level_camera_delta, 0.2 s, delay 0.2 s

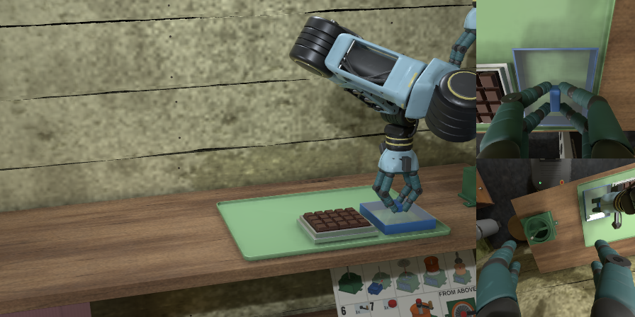R 554 192 1358, 0 100 0, -100 0 2, 112, tips 19 -66 131, 19 66 131, -19 66 131, -19 -66 131. L 348 490 1274, 0 100 0, 98 0 18, 9, tips 19 12 130, 19 -13 131, -19 -13 131, -19 12 130. Base. Camera 535, -1 28 96, 100 4 0

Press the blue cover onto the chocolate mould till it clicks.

R500500500t500500500r500500500 L496467499500505500491t500479488i500532481m500531481r500470482 B500500500
